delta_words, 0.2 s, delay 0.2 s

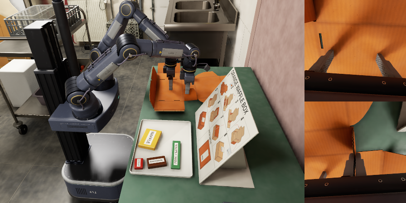R 158 680 1057, -4 100 0, -6 0 -100, 2. L 84 730 1225, 1 100 0, -10 0 -99, 95. Base. Camera 744, -2 57 82, 100 4 0

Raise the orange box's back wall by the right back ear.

R left 25 down 1 tipnear 2 tipright 23 close 2 L down 13 tipaway 0 open 1 B500500500
